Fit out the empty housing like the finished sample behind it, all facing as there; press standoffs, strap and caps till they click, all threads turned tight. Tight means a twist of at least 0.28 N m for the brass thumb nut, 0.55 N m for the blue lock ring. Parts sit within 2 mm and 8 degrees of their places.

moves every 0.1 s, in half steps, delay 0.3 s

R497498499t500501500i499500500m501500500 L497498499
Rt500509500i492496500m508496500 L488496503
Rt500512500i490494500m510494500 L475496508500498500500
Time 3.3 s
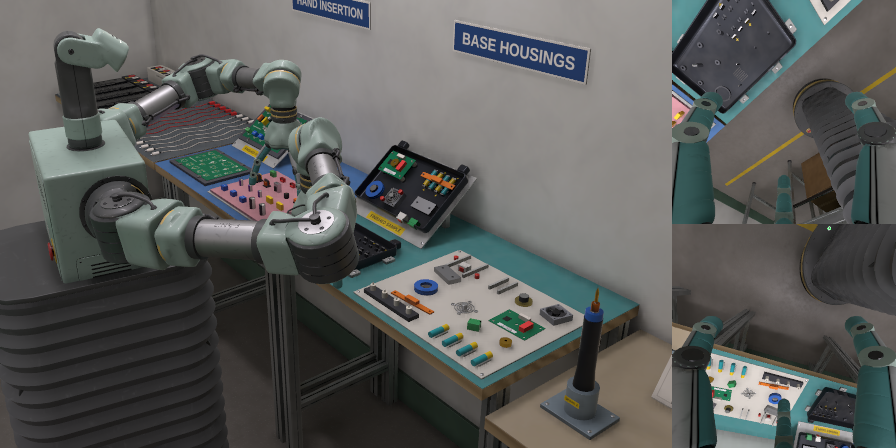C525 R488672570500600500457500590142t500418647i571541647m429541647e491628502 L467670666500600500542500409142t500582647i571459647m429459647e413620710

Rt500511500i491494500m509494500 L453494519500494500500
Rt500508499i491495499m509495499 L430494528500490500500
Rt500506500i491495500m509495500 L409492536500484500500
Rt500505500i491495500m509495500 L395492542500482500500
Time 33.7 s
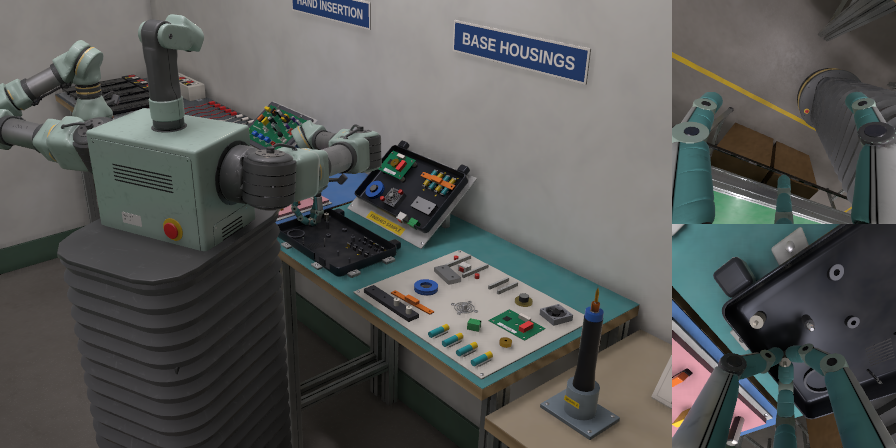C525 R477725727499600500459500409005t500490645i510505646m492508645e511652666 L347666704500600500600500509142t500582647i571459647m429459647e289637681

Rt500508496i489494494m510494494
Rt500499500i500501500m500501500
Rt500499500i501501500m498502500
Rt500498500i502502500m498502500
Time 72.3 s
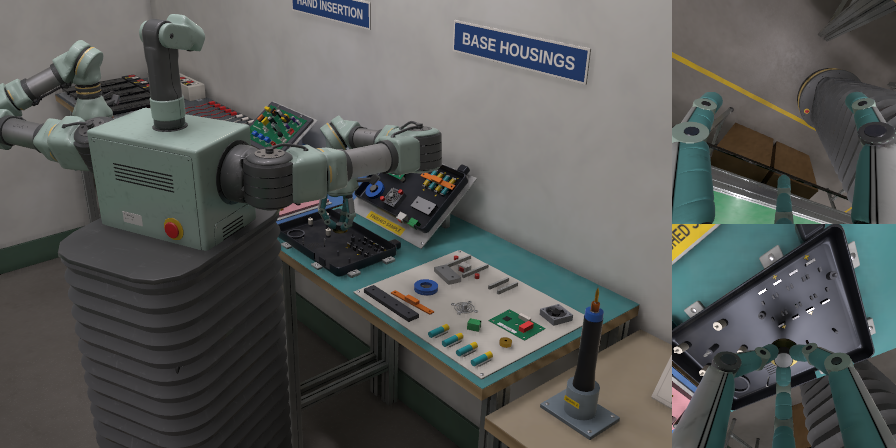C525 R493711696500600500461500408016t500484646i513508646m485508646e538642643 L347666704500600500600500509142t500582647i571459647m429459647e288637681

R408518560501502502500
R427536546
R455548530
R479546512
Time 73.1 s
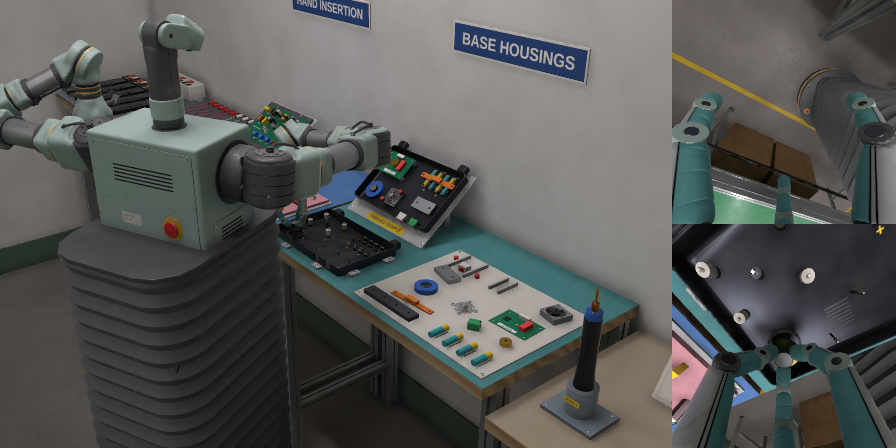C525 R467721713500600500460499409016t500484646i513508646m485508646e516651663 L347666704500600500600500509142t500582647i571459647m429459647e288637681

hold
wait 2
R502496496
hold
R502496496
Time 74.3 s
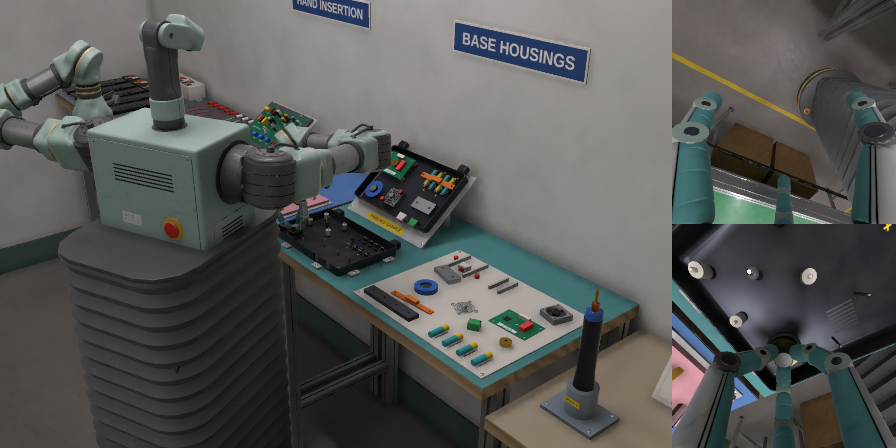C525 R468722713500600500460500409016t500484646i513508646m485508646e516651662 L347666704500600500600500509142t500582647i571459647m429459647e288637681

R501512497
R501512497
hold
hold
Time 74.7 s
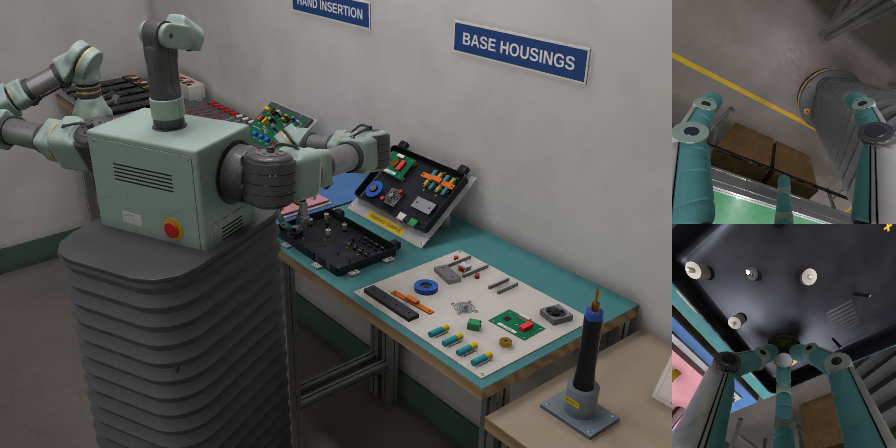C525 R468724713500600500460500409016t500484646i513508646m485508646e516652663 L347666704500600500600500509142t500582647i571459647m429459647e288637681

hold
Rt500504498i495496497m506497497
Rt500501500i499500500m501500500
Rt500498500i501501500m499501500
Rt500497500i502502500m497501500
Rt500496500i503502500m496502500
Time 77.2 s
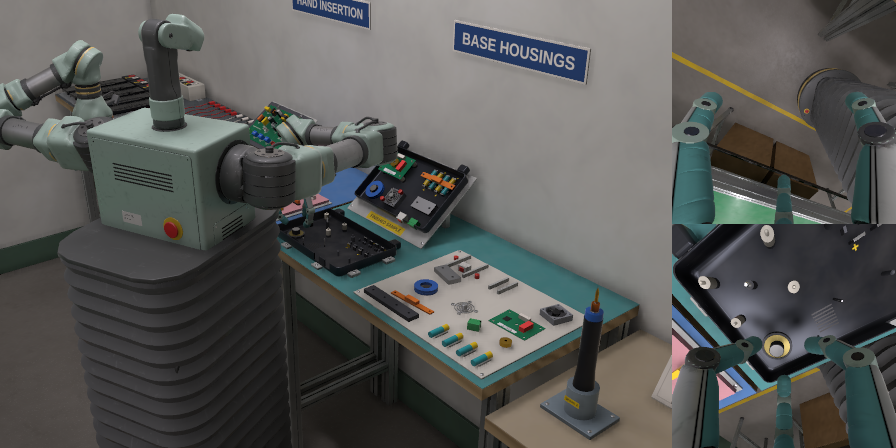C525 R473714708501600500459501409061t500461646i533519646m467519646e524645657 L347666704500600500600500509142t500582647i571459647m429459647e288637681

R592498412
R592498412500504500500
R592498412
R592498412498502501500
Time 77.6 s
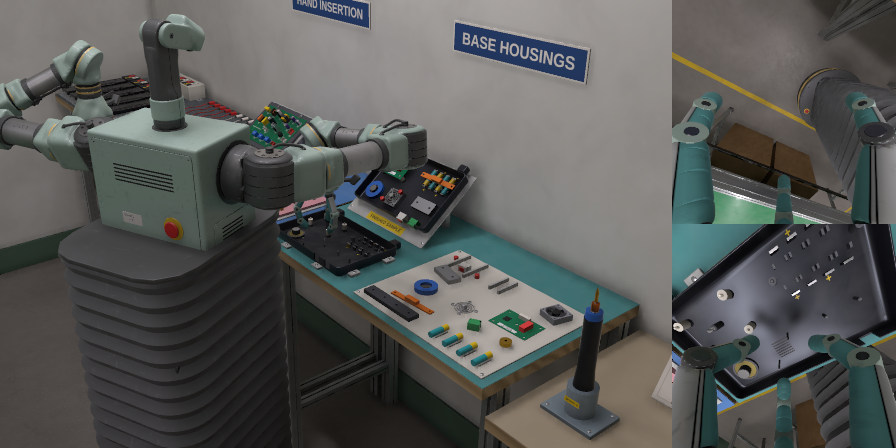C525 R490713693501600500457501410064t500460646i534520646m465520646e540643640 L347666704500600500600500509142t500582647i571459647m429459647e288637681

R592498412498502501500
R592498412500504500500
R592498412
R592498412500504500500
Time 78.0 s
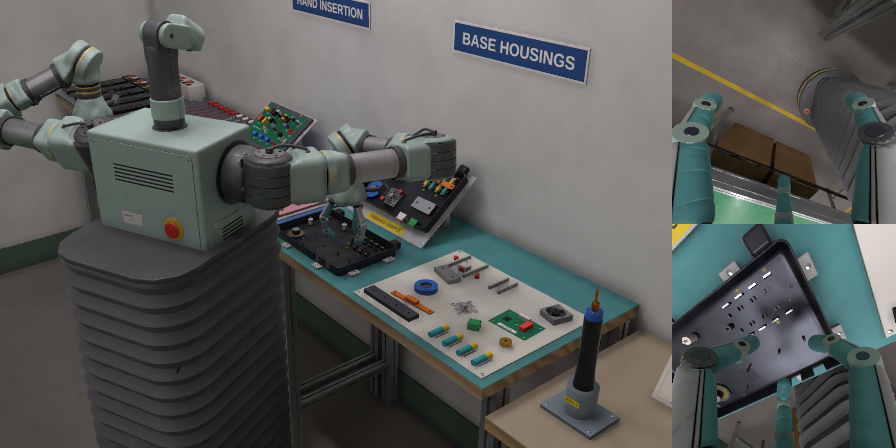C525 R507713677500600500456500410064t500460646i534520646m465520646e551642619 L347666704500600500600500509142t500582647i571459647m429459647e288637681

R593498414
R593498414
R591500415499502498500
R588504414
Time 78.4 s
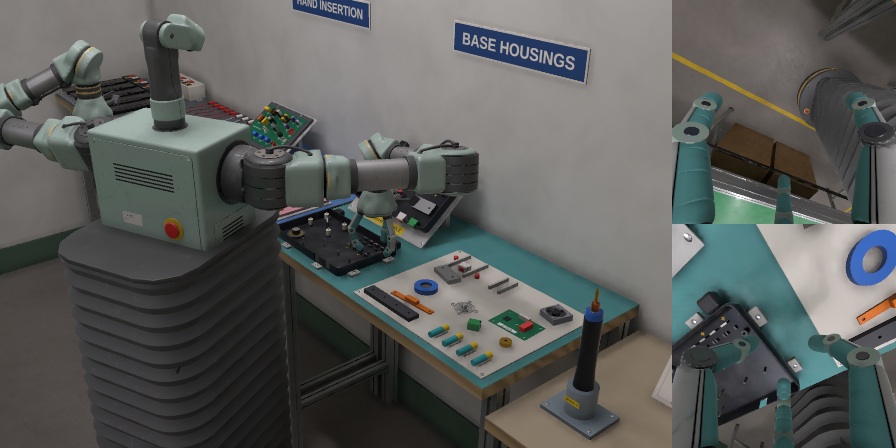C525 R524713660500600501454500411064t500460646i534520646m465520646e556641595 L347666704500600500600500509142t500582647i571459647m429459647e288637681

R577520426500504500500
R561534442
R535542465
R516536484499500498500
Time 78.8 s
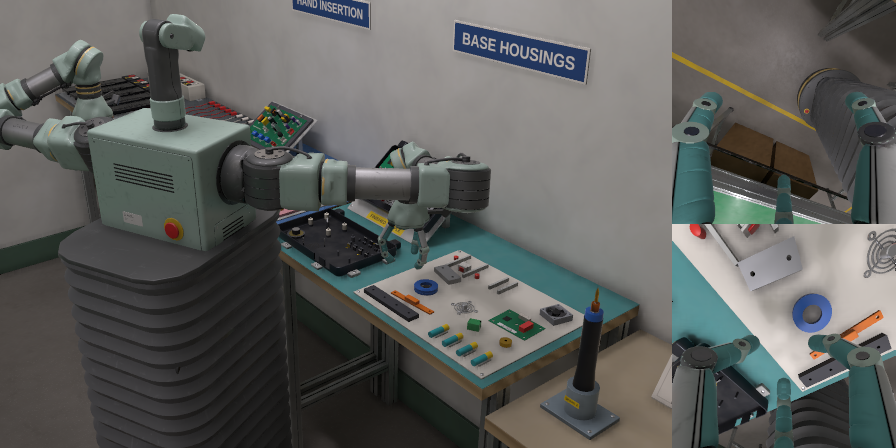C525 R541713645500600500453500412064t500460646i534520646m465520646e556640575 L347666704500600500600500509142t500582647i571459647m429459647e288637681

R504522495
hold
hold
hold
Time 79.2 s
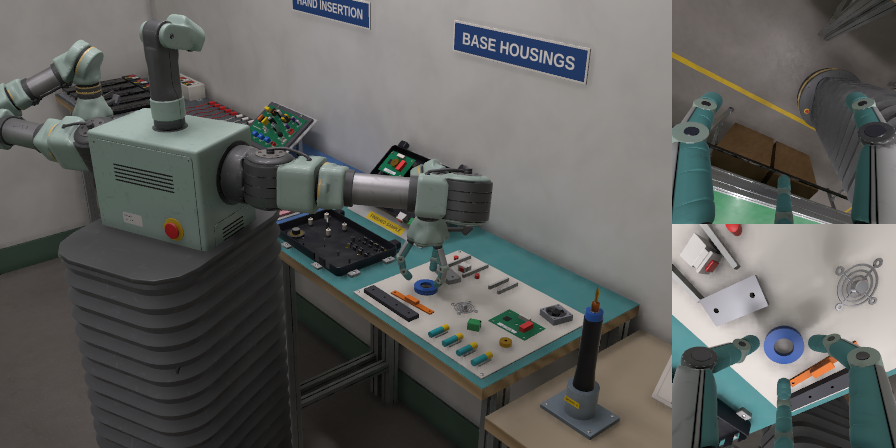C525 R548721639500600500452500412064t500460646i534520646m465520646e555642571 L347665704500600500600500509142t500582647i571459647m429459647e288637681

hold
hold
R497498502
hold
hold
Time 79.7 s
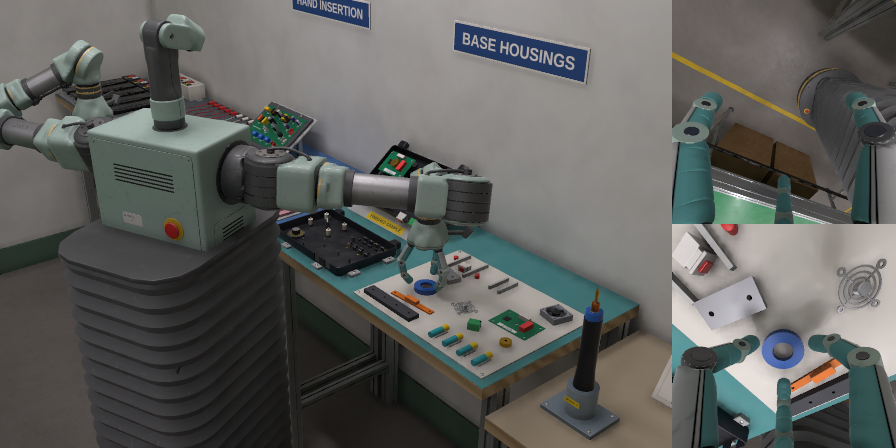C525 R548721639500600500452500412064t500460646i534520646m465520646e555642571 L347666704500600500600500509142t500582647i571459647m429459647e288637681

hold
R498506497
R498514497
R499522498
R499522498
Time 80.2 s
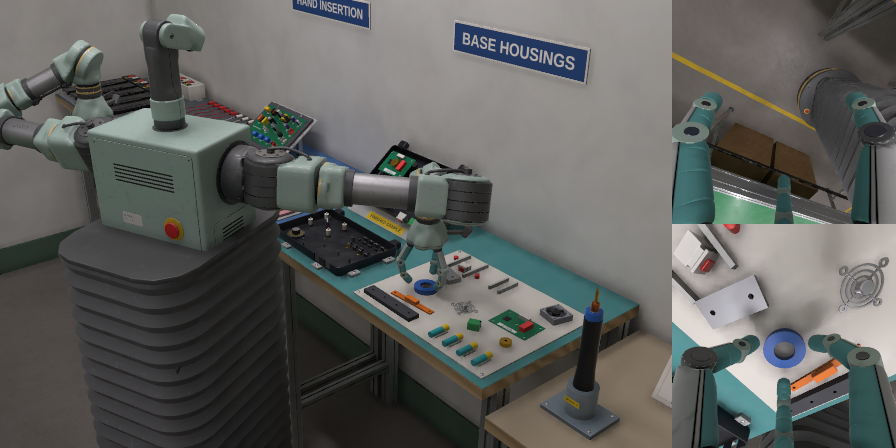C525 R547721639500600500452500412064t500460646i534520646m465520646e555642572 L347666704500600500600500509142t500582647i571459647m429459647e288637681

R499514498
hold
hold
hold
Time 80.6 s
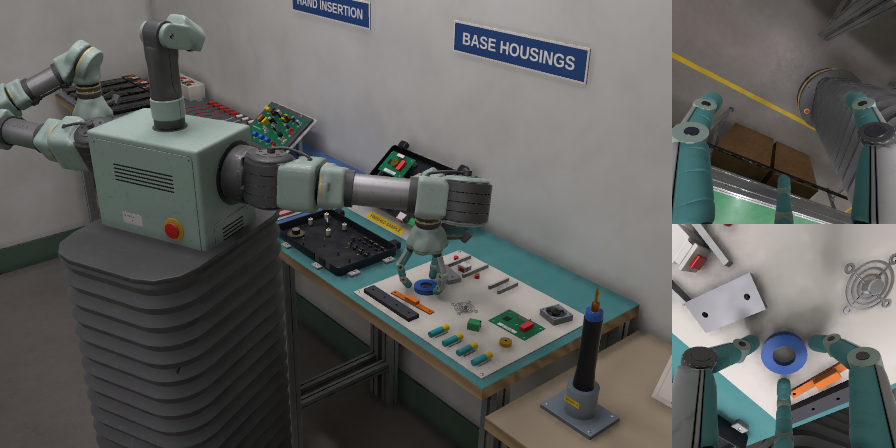C525 R547726639500600500452500412064t500460646i534520646m465520646e555644573 L347666704500600500600500509142t500582647i571459647m429459647e288637681

Rt500504500i496498500m504498500
hold
Rt500504500i496498500m504498500
Rt500504500i496498500m504498500
Rt500504500i496498500m504498500
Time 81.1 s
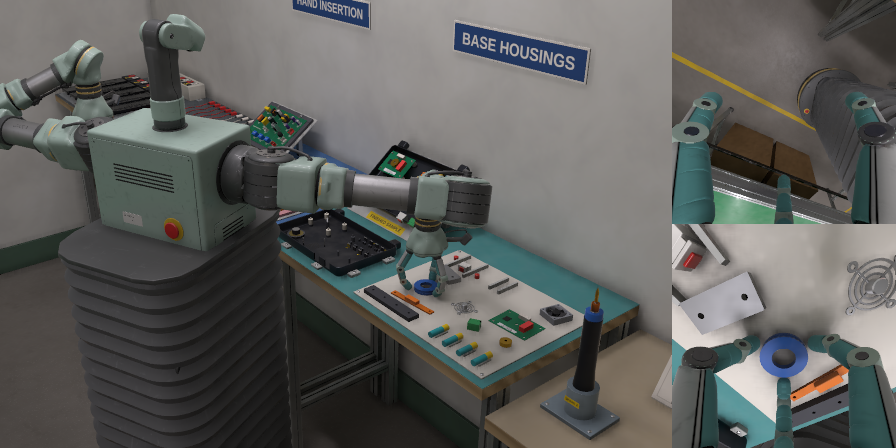C525 R547726639500600500452500412057t500464646i532518646m468518646e555644573 L347666704500600500600500509142t500582647i571459647m429459647e288637681

Rt500504500i496498500m504498500
Rt500499500i501500500m501500500
Rt500503499i496497499m504498499
Rt500506498i491495497m508495497
Rt500509497i488493496m511494496
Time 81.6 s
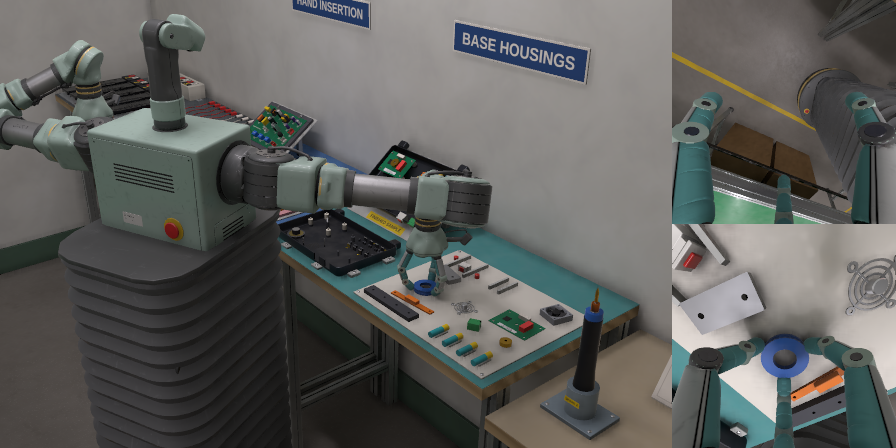C525 R547726639500600500452500412051t500467647i529517647m471517647e555644573 L347666704500600500600500509142t500582647i571459647m429459647e288637681

R499492498m510494497
R499482498t500508498
R497464502
R491448505
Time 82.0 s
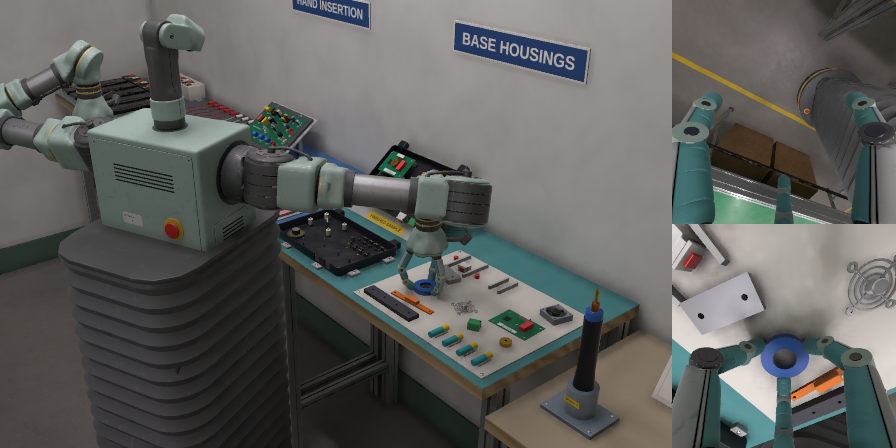C525 R547726639500600500452500412049t500468646i528516646m472516646e555644572 L347666704500600500600500509142t500582647i571459647m429459647e288637681

R476440522500502500500m510495497
R453444542
R429460564498504501500e510486583
R417478576500504500500
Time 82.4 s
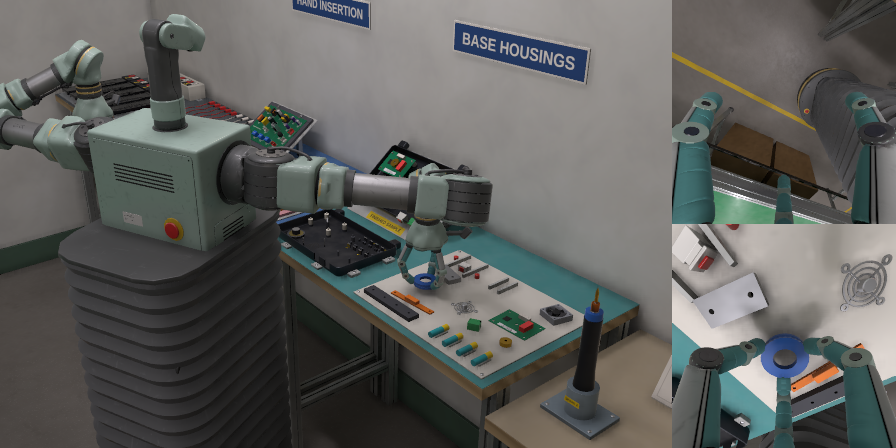C525 R546718640500600500451500413048t500468646i528516646m472516646e555641572 L347665704500600500600500509142t500582647i571459647m429459647e288637681

R410492580500506500500
R408498581500506500500
R408498581501506502500
R409498582501506502500
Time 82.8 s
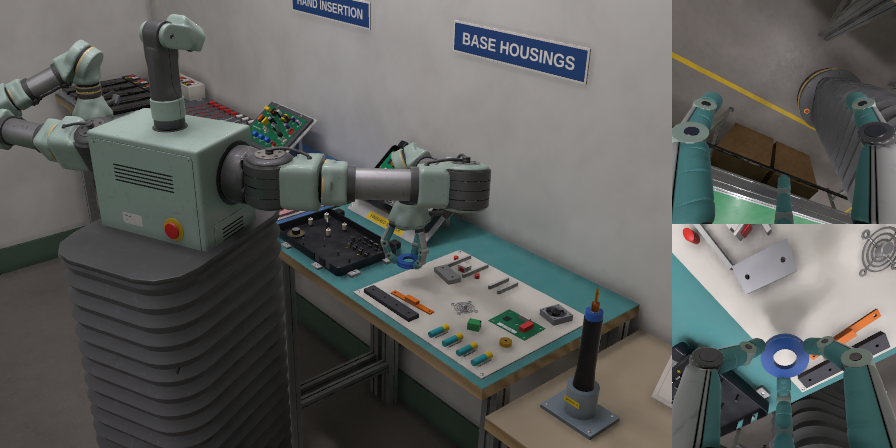C525 R534713652500600500449500414048t500468646i528516646m472516646e557640589 L347666704500600500600500509142t500582647i571459647m429459647e288637681

R411498581501506502500
R411498581500506500500
R410498580500506500500
R410496580502506499500
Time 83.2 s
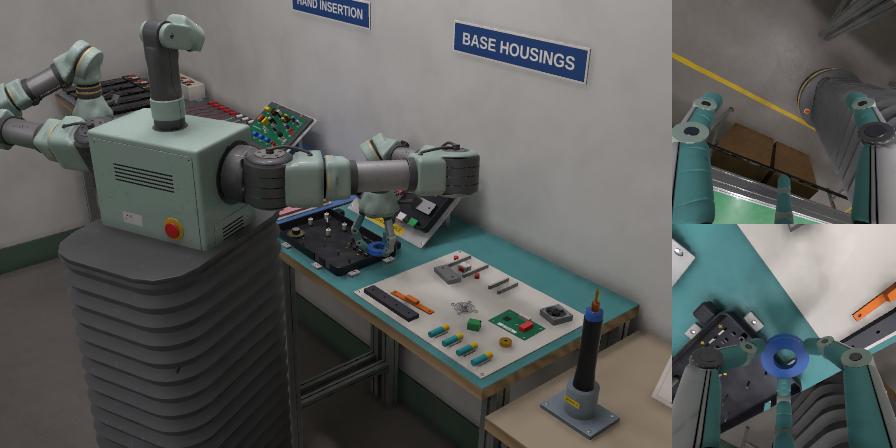C525 R515713669500600500446500416048t500468646i528516646m472516646e553643612 L347666704500600500600500509142t500582647i571459647m429459647e288637681

R410496580503506501500
R410498580503506501500
R411498581501506502500
R411498581500506500500
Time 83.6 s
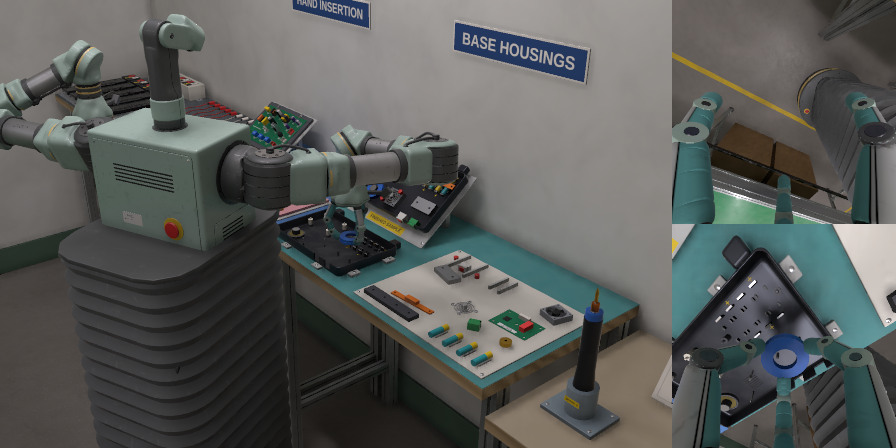C525 R498713685500600500442500418048t500468646i528516646m472516646e544645633 L347666704500600500600500509142t500582647i571459647m429459647e288637681

R411498581500506500500
R412502579
R421514571503504501500
R438532556
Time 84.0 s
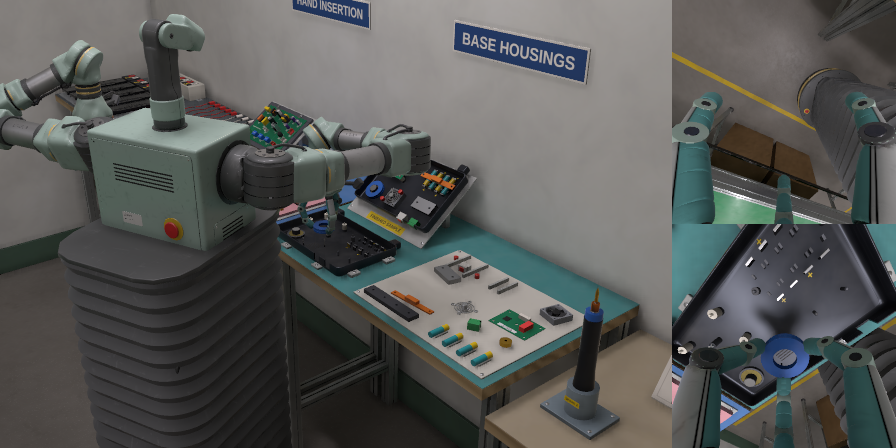C525 R483713699500600499439500420048t500468646i528516646m472516646e530646651 L347666704500600500600500509142t500582647i571459647m429459647e288637681

R461544535i489493496m510496497
R481542516502502499500
R495530503
hold
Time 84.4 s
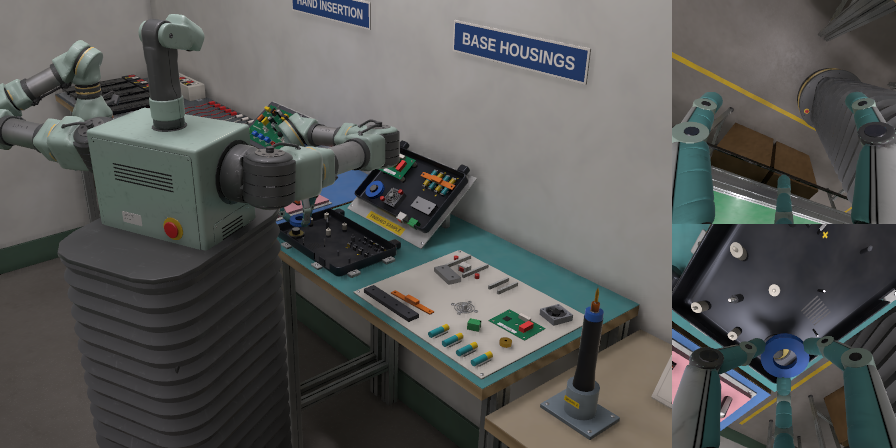C525 R469717712500600500438500422048t500468646i528516646m472516646e517650662 L347666704500600500600500509142t500582647i571459647m429459647e288637681

R501502497501500502500
hold
hold
hold
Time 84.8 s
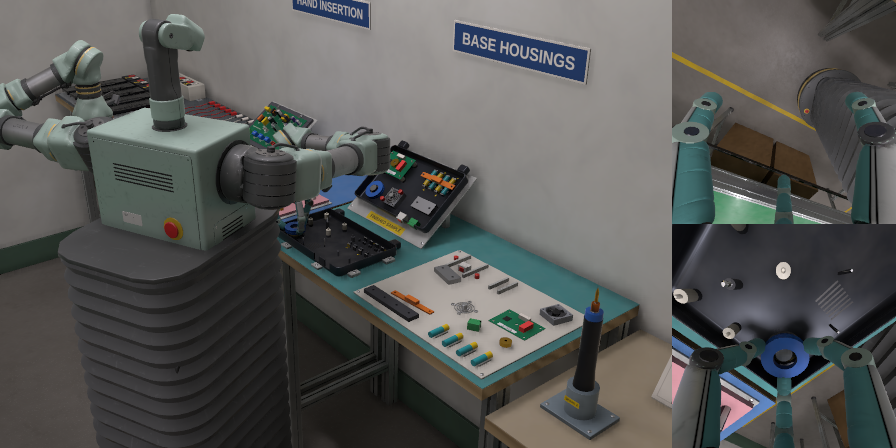C525 R467722713500600500437500422048t500468646i528516646m473516646e516653662 L347666704500600500600500509142t500582647i571459647m429459647e288637681

hold
hold
R502498496
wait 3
R502498499499500498500
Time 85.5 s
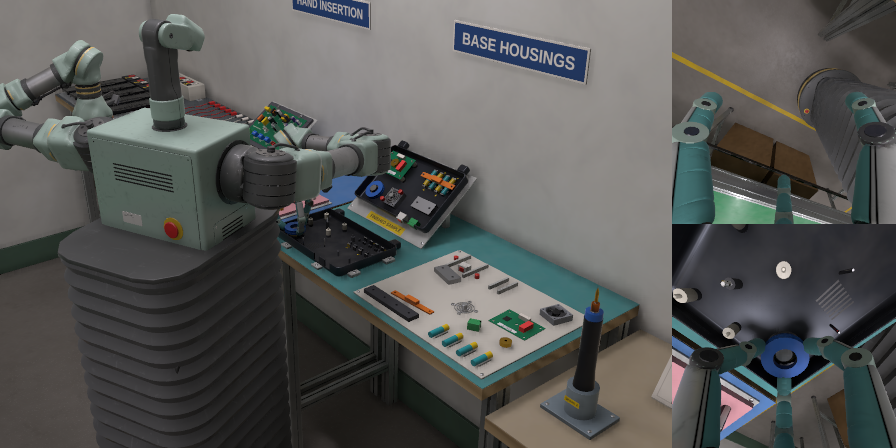C525 R467722713500600500437500422048t500468646i528516646m473516646e516653662 L347666704500600500600500509142t500582647i571459647m429459647e288637681

hold
R500502500
R502508499
R501512497
R501510497
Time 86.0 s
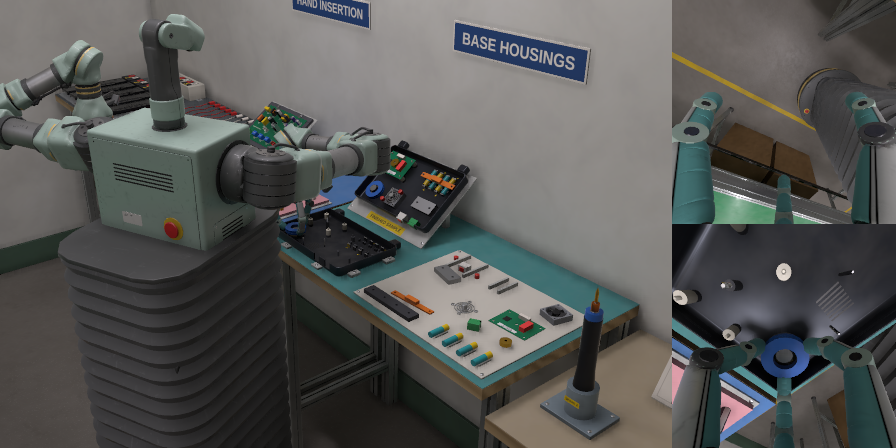C525 R468723713500600500437500422048t500468646i528516646m473516646e515653662 L347666704500600500600500509142t500582647i571459647m429459647e288637681

R501506497
hold
hold
Rt500506499i492495498m508497498
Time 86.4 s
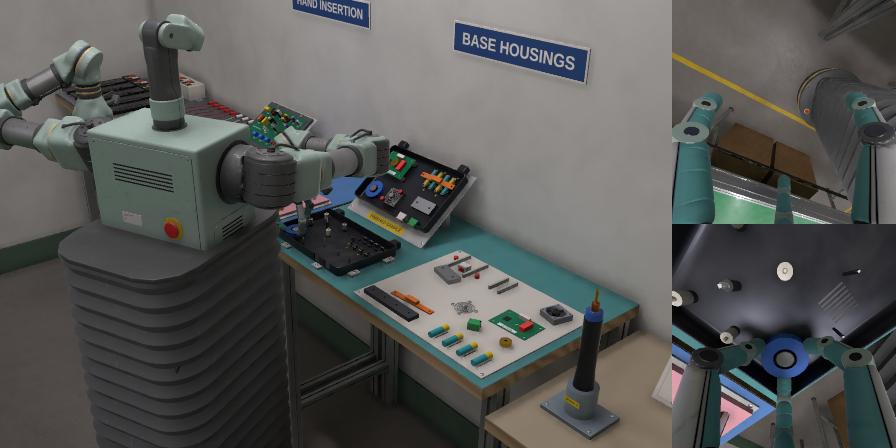C525 R468725713500600500437500422048t500468646i528516646m473516646e515655662 L347666704500600500600500509142t500582647i571459647m429459647e288637681

Rt500502499i497498499m503499499
Rt500499500i501500500m499500500
Rt500498500i502501500m498501500
Rt500497500i503502500m497502500
Rt500497500i503502500m497502500
Rm497502500
Rm497502500
Rm497501500
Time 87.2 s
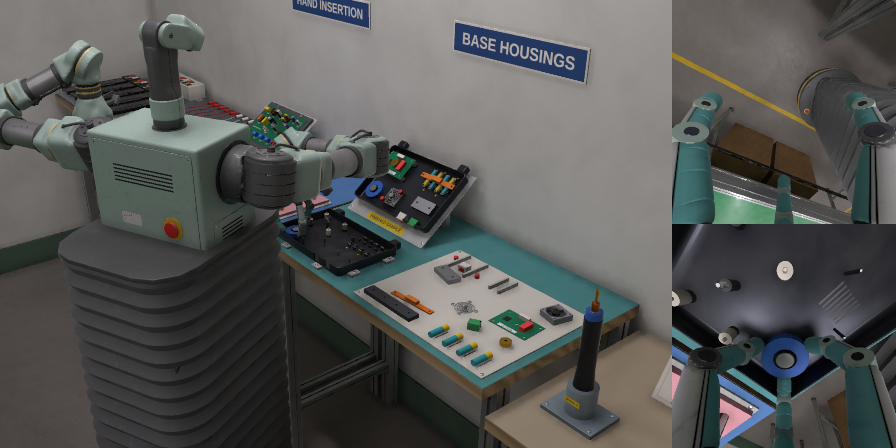C525 R468725713500600500437500422054t500465646i531518646m471517646e515655662 L347666704500600500600500509142t500582647i571459647m429459647e288637681

R499490498m496501500
R499482498
R499474498
R501474497t500499500m499500501
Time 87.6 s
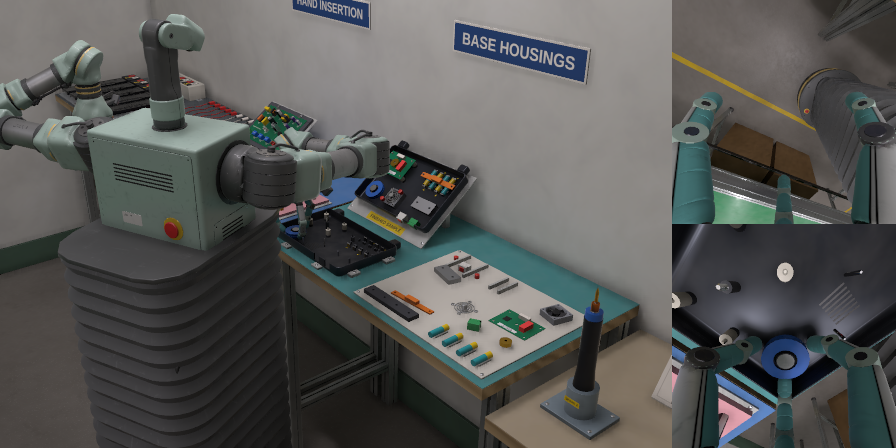C525 R468725713500600500437500422058t500463646i533519646m469519646e515655662 L347666704500600500600500509142t500582647i571459647m429459647e288637681

R501480497i501500500
Rt500498500
hold
hold
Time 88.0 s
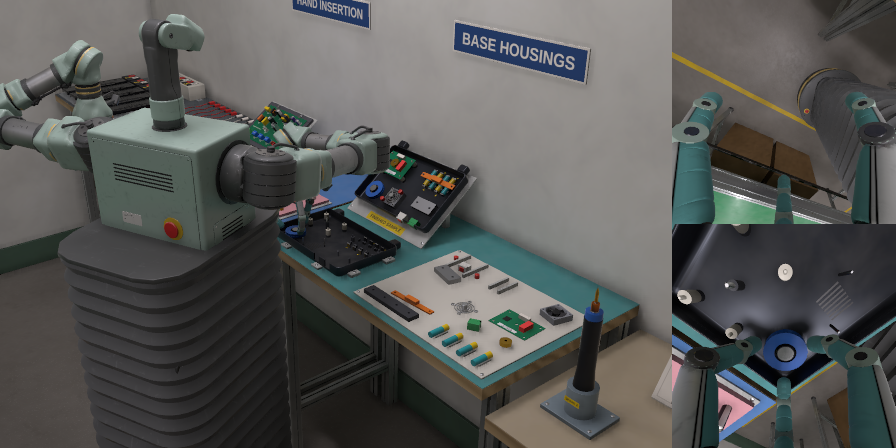C525 R468721713501600500437500422060t500463646i533519646m466519646e516652663 L347666704500600500600500509142t500582647i571459647m429459647e288637681

hold
Rt500514500i488494500m512493500
hold
Rt500511500
hold
Ri498499500m502499500
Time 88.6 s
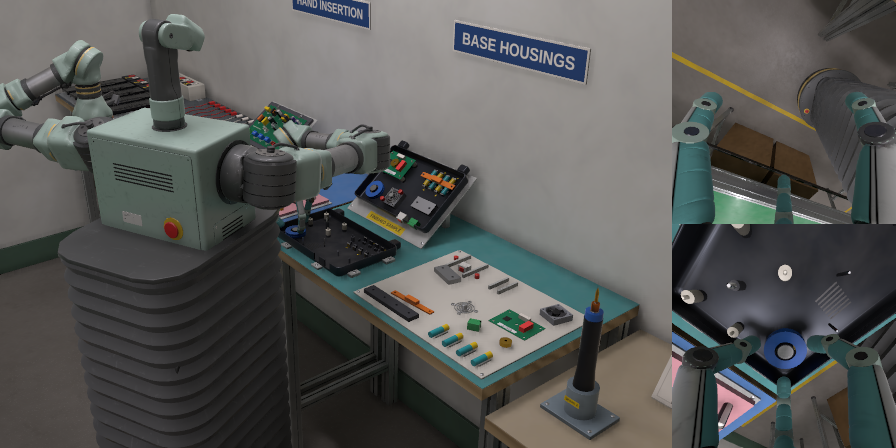C525 R468721713500600500437500422049t500468646i528516647m471516647e515652663 L347666704500600500600500509142t500582647i571459647m429459647e288637681

hold
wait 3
R502498496500456500500
R502498496500412500500
R502496496501382502500
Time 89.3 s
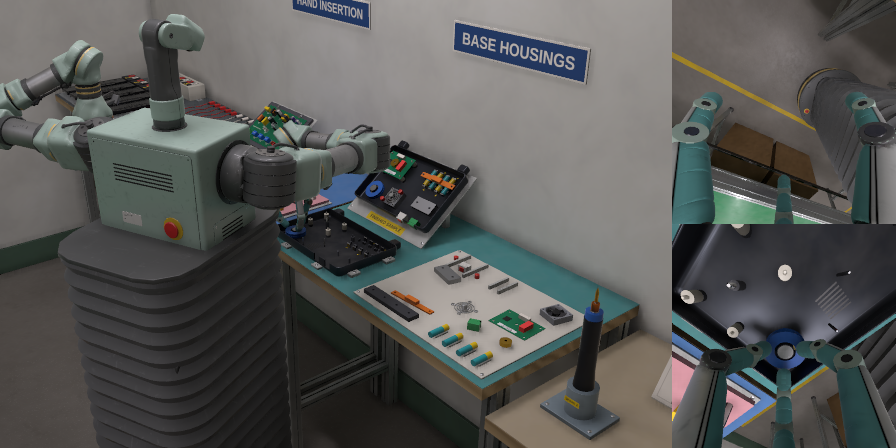C525 R468721713500600500437500422034t500475646i521513646m478512647e515652663 L347666704500600500600500509142t500582647i571459647m429459647e288637681

R501496497501378502500
R501498497500376500500
R501498497500376500500
R501498497500376500500
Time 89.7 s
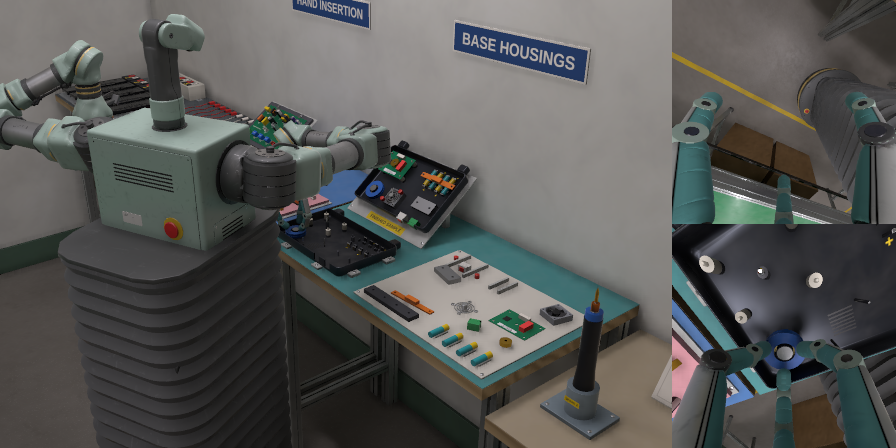C525 R468721713500600500486500401034t500475646i521513646m478512647e516647663 L347666704500600500600500509142t500582647i571459647m429459647e288637681

R501496497500376500500
R501496497500376500500
R501496497500376500500
R501498497500376500500
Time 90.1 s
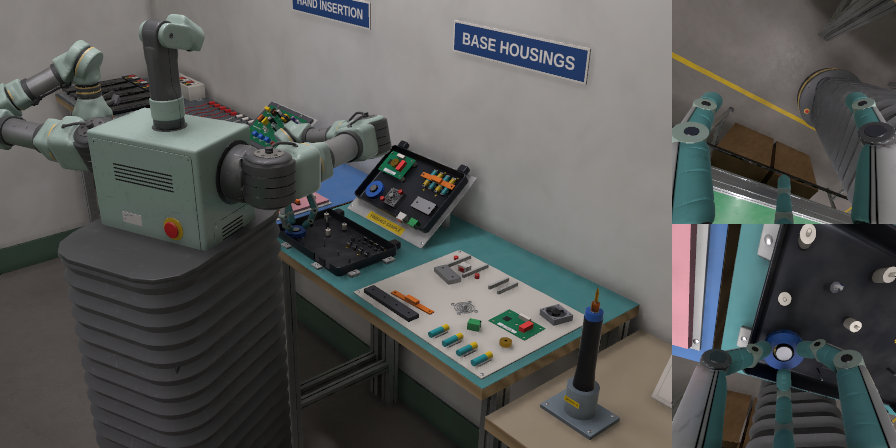C525 R468721713500600500561500421034t500475646i521513646m478512647e515642664 L347666704500600500600500509142t500582647i571459647m429459647e288637681

R501498497500376500500
R501498497500376500500
R501498497500376500500
R501498497500376500500
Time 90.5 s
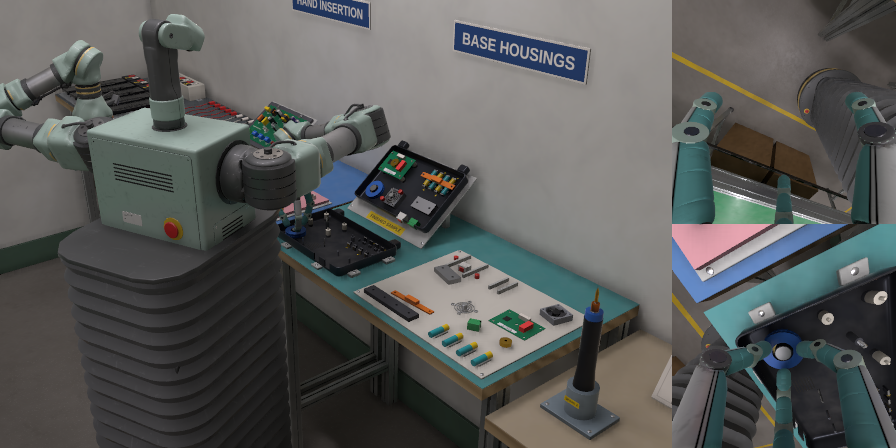C525 R468721713500600500600500499034t500475646i521513646m478512647e514637665 L347666704500600500600500509142t500582647i571459647m429459647e288637681

R499496498500376500500
R501498497500376500500
R501498497500384500500
R502500496500422500500
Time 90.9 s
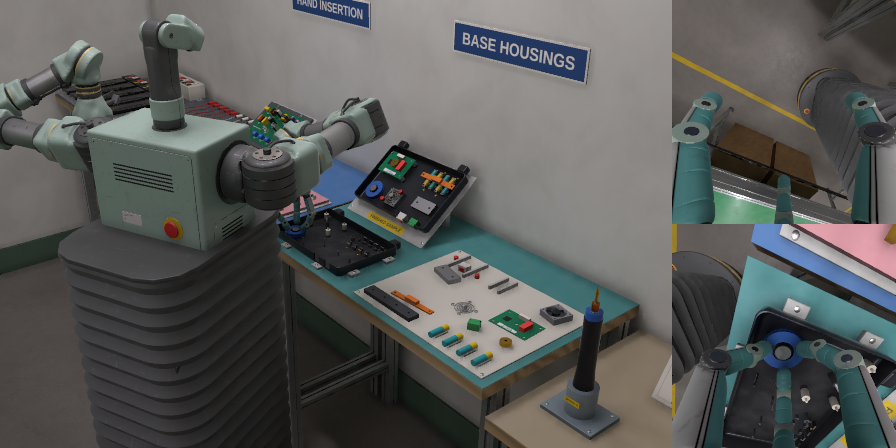C525 R468721713500600500570500571034t500475646i521513646m478512647e512634666 L347666704500600500600500509142t500582647i571459647m429459647e288637681

R501502497500462500500
R501508497
R501512497500502500500
R501512497500512500500
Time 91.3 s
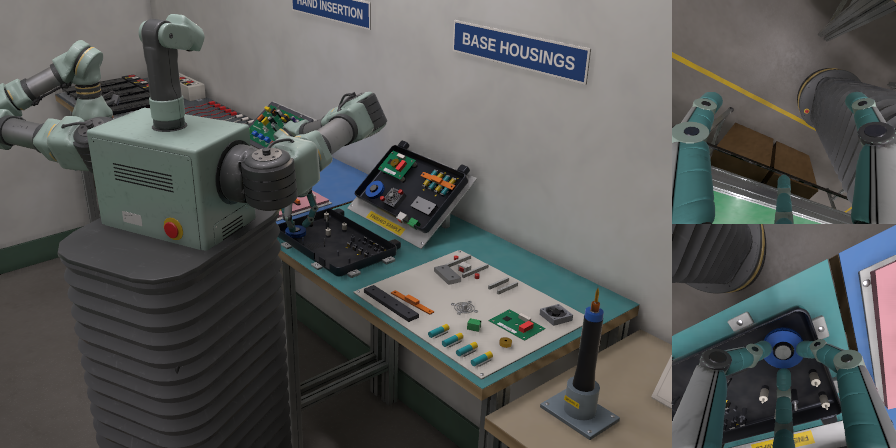C525 R468721713500600500524500597034t500475646i521513646m478512647e511632666 L347666704500600500600500509142t500582647i571459647m429459647e288637681

R500514496500528500500
R500514496500564500500i500501501e503530501
R500514496501600502500t500500501i500502501e505534497
R501514497501624502500t500500502i500503502
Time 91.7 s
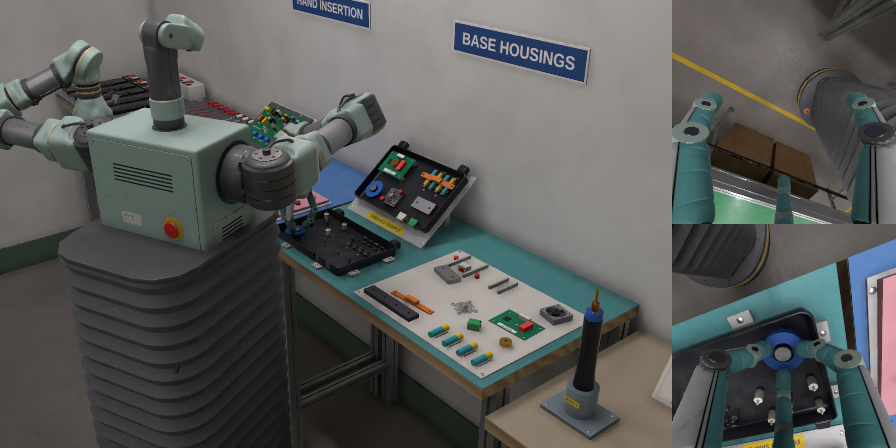C525 R468722713500600500529500596033t500475646i521511646m479512646e511633666 L347666704500600500600500509142t500582647i571459647m429459647e288637681

R501514497501632502500m500500501
R501514497500634500500t500499502i501504502
R501516497500634500500
R502516499500632500500
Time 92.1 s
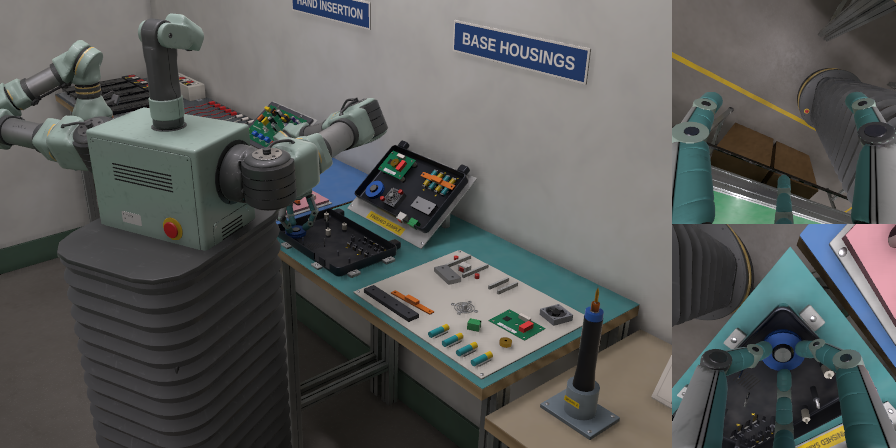C525 R468722713500600500577500563033t500476647i521512647m478513646e513636666 L347666704500600500600500509142t500582647i571459647m429459647e288637681

R502516499501632502500
R503516498500632500500
R503516498500634500500t500497499i502499499m501498499
R503516498500634500500t500495498i503498499m502496499
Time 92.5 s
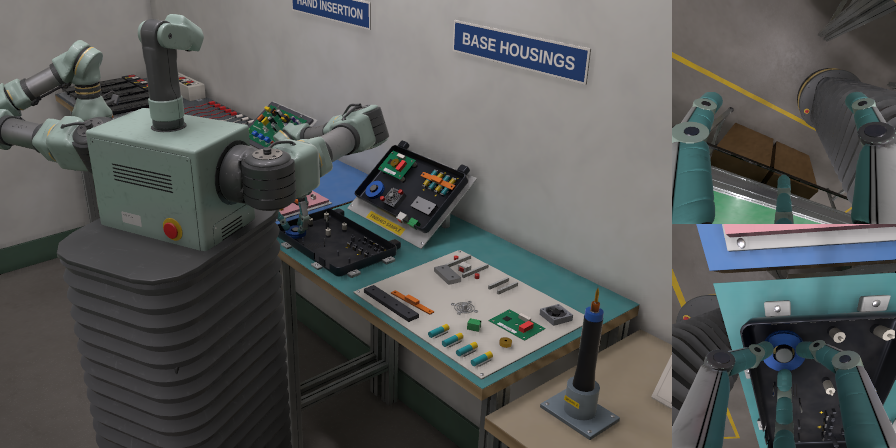C525 R467722713500600500599500485032t500477647i520513647m478514647e514640665 L347666704500600500600500509142t500582647i571459647m429459647e289637681

R503516498500634500500t500493498i504498499m503494499
R502514499502632499500t500493500i505499501m502493501e501542495
R502512499502632499500t500499501i504501502m501492501e502548492
R503512501502632499500t500503501i503504503m500490502e500546493
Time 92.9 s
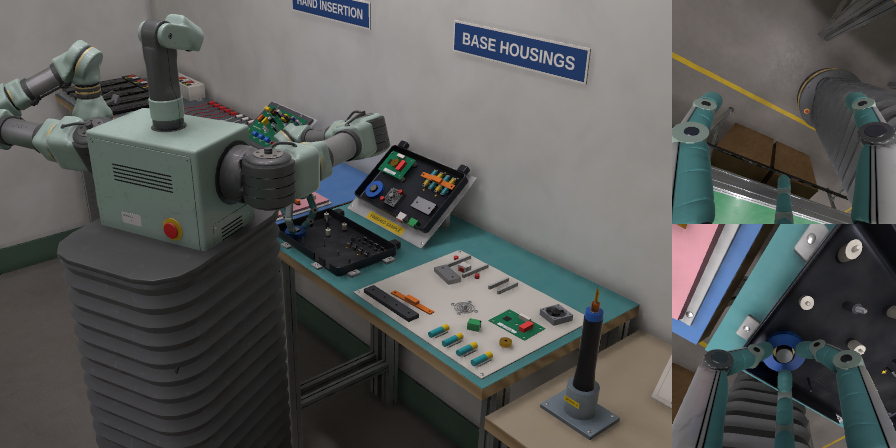C525 R468723713500600499554500416033t500475645i521511645m479514646e515645664 L347666704500600500600500509142t500582647i571459647m429459647e289637681

R504512500502634499500
R504514500502634499500
R506514499501634497500
R506514499501632497500
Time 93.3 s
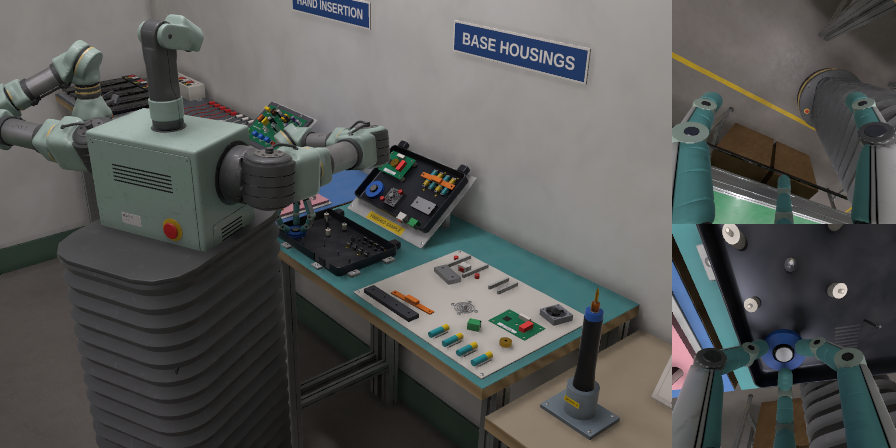C525 R467723713499600499475499403034t500473646i523511646m481512646e515651663 L347666704500600500600500509142t500582647i571459647m429459647e289637681

R508516498501632497500t500501500i497502500m495503499
R507514496501634497500i496504500m492506499
R505514497499634498500i495506501m492507499
R502514496500634500500t500500502i496506502m491508500
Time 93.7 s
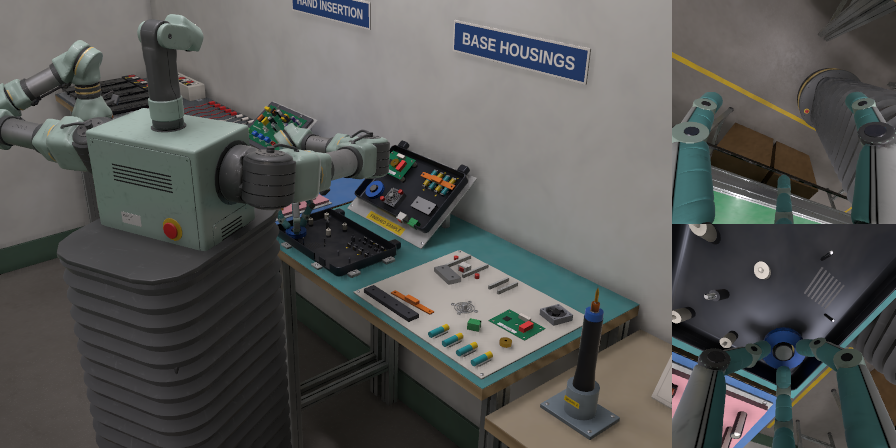C525 R467723713499600500411499454032t500474646i523511646m482509647e515657662 L347666704500600500600500509142t500582647i571459647m429459647e289637681

R501512497502626499500m495505501e491534493
R501506497502586499500t500499503i498507503m501500502e497520495
R502502499502542499500
R502496499
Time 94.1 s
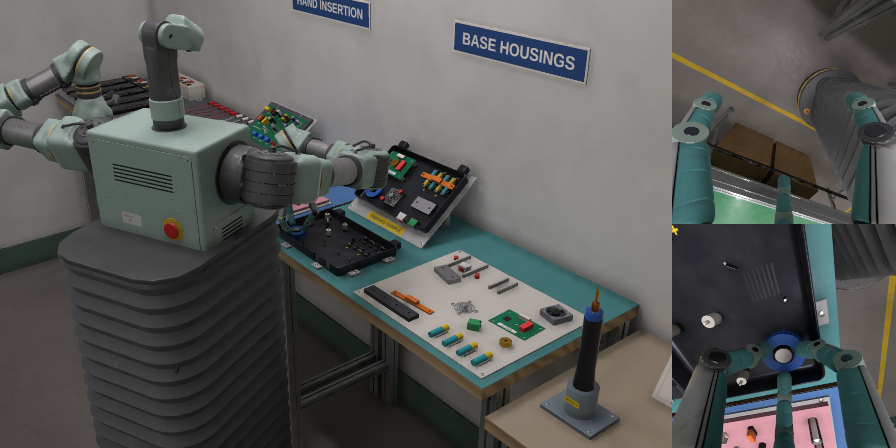C525 R468723713500600500410500545037t500477646i520513646m472518646e514663660 L347665704500600500600500509142t500582647i571459647m429459647e289637681

R502490499t500498498i503499499m505495499
Rt500497496i506497497
Rt500499497
Rt500500501i501499500
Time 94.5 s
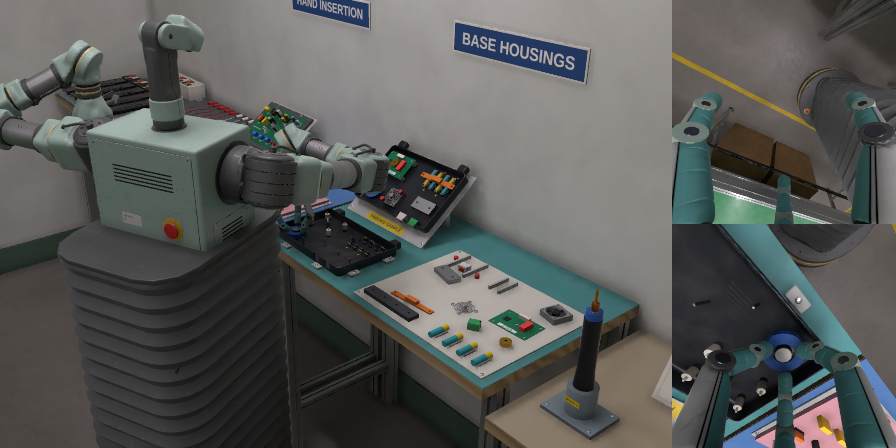C525 R468722713500600500420500560036t500476648i518515648m475516647e514663660 L347666704500600500600500509142t500582647i571459647m429459647e289637681

Ri499501501
Rt500501501
R501498497500492500500
R500498496500452500500
